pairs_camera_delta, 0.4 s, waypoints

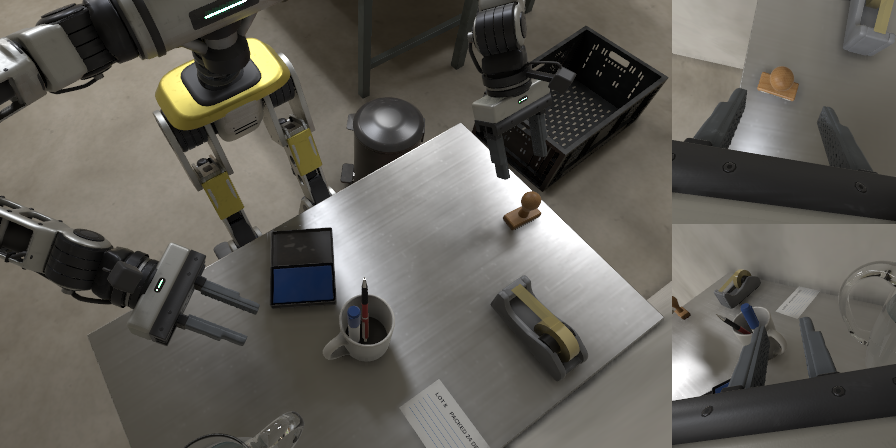R -116 122 592, 92 38 10, -29 84 -46, 31. L 300 -104 771, 34 81 48, -84 49 -24, 70. Camera 759, -4 -49 -87

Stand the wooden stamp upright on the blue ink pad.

R: position x=-1 y=+0 z=-1 rotation rx=+0.0 ry=+0.0 rz=+0.0 | L: position x=+32 y=+67 z=+38 rotation rx=-1.2 ry=+1.0 rz=-0.4
